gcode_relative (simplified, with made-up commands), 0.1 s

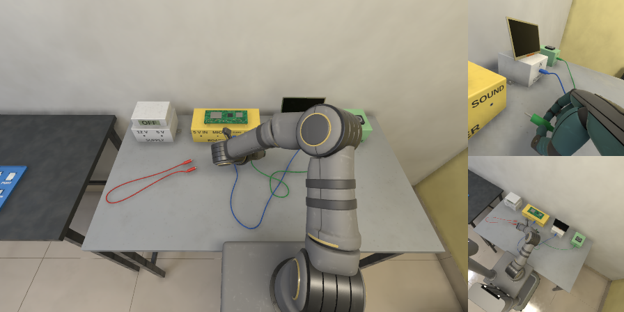R 501 86 45, 52 1 -86, 2 -100 0, 2, tips 16 28 90, 15 48 91, 5 37 53. Base. Head 0 54. Camera 13 159 707, 59 0 -81, 0 -100 0

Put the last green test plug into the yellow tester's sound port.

G91 G1 X12.8 Y0.8 Z-2.8 A-0.1 B0.5 C0.8 S0.2
